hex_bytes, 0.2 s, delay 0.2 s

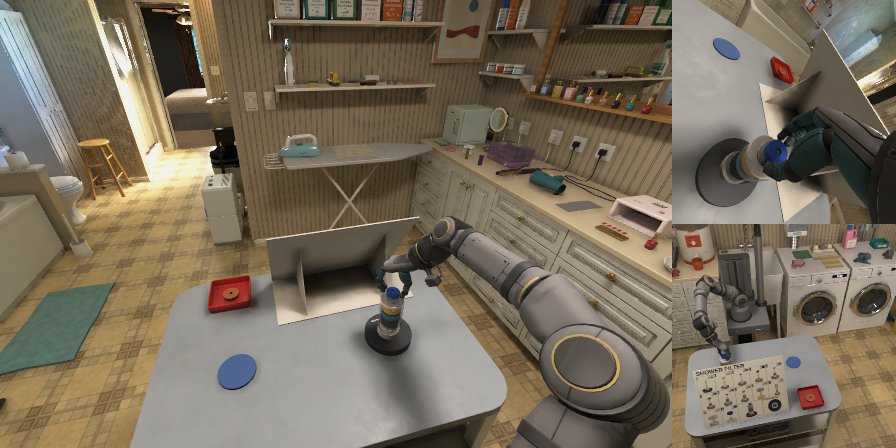R 137 512 542, 1 100 1, -86 1 51, 34, tips 13 16 104, 17 63 105, 3 63 105. Base. Camera 1537, 0 51 86, 100 0 0

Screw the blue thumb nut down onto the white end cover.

7FE7FE80B7FC802719930800800800800800800800800800800800800
